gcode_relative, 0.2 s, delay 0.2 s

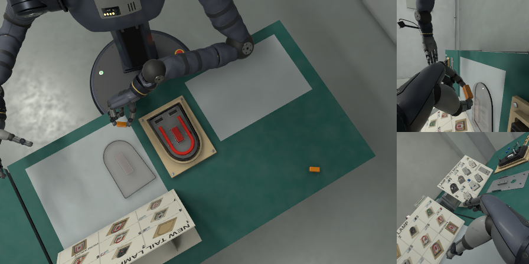R 442 -412 187, 79 60 -14, 61 -79 2, 96, tips 15 -12 123, 21 106 124, 4 106 125, -13 107 122, -28 104 102. L 381 -95 90, 65 -26 -72, 31 95 -6, 18, tips 16 -23 124, 15 -67 125, 6 -45 63, -10 -43 56, -22 -42 50. Base. Camera 827 46 1426, -25 7 -97, 26 97 0

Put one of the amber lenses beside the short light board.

T2 G91 G1 X0.6 Y33.1 Z-1.2 A-0.7 B-1.0 C8.4 S2.3
